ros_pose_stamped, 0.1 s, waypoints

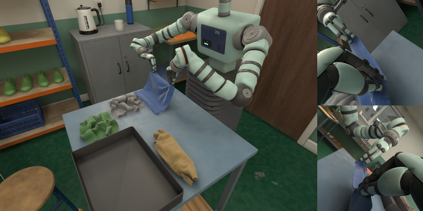R 440 -106 122, 0 55 -84, 1 84 55, 0, tips 12 37 105, 18 41 105, 3 42 107. L 439 68 123, 0 0 -100, 0 100 0, 0, tips 15 -34 106, 23 -42 105, 7 -41 106. Base. Camera 912 711 576, -42 -68 -60, -85 53 -1
right_pose: {position: {x: 0.4399, y: -0.1062, z: 0.1218}, orientation: {x: 0.004, y: 0.959, z: 0.285, w: 0.001}}
right_gripper: {position: 0.0000}
right_thumb: {thumb_x: 0.0120, thumb_y: 0.0369, thumb_z: 0.1052}
right_index: {index_x: 0.0183, index_y: 0.0408, index_z: 0.1051}
right_middle: {middle_x: 0.0029, middle_y: 0.0423, middle_z: 0.1066}
left_pose: {position: {x: 0.4391, y: 0.0679, z: 0.1225}, orientation: {x: 0.001, y: 1.000, z: -0.001, w: 0.001}}
left_gripper: {position: 0.0000}
left_thumb: {thumb_x: 0.0154, thumb_y: -0.0337, thumb_z: 0.1056}
left_index: {index_x: 0.0233, index_y: -0.0419, index_z: 0.1051}
left_middle: {middle_x: 0.0069, middle_y: -0.0413, middle_z: 0.1062}
base: {forward: 0.0000, left: 0.0000, turn_left: 0.000}

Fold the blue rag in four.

right_pose: {position: {x: 0.3996, y: -0.1051, z: 0.0888}, orientation: {x: 0.013, y: 0.958, z: 0.283, w: -0.039}}
right_thumb: {thumb_x: 0.0164, thumb_y: 0.0672, thumb_z: 0.0909}
right_index: {index_x: 0.0154, index_y: 0.0221, index_z: 0.0955}
right_middle: {middle_x: 0.0039, middle_y: 0.0302, middle_z: 0.1001}
left_pose: {position: {x: 0.3991, y: 0.0692, z: 0.0891}, orientation: {x: 0.002, y: 0.999, z: 0.001, w: -0.042}}
left_thumb: {thumb_x: 0.0149, thumb_y: -0.0579, thumb_z: 0.0957}
left_index: {index_x: 0.0164, index_y: -0.0298, index_z: 0.0997}
left_middle: {middle_x: 0.0046, middle_y: -0.0320, middle_z: 0.1019}
base: {forward: -0.0002, left: -0.0008, turn_left: 0.000}
